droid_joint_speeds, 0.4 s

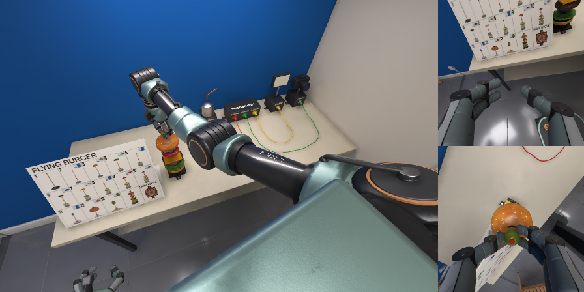R joints 60 -14 38 -7 -98 166, 665 -92 1147, 0 0 -100, -90 -43 0, 18, tips 0 -19 145, 12 16 147, -12 17 147. L joints -51 2 135 0 -37 69, 321 240 1046, 73 -1 -69, -26 -93 -27, 32, tips 0 25 146, 12 -24 147, -12 -24 147. Torso joints 945. Base. Head -30 52. Camera 117 -37 1700, 53 -31 -79, -50 -87 0

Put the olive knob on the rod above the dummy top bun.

[-0.02, 0.00, 0.03, -0.01, -0.01, 0.00, 0.82, 0.000, -0.012, 0.002, 0.000, 0.012, 0.002, 0.000, 0.012, 0.002, -0.01, 0.00, 0.00, 0.00, 0.01, 0.00, 0.75, 0.000, 0.000, 0.000, 0.000, 0.000, 0.000, 0.000, 0.000, 0.000, 0.000, 0.000, 0.000, 0.000, 0.00, 0.00]
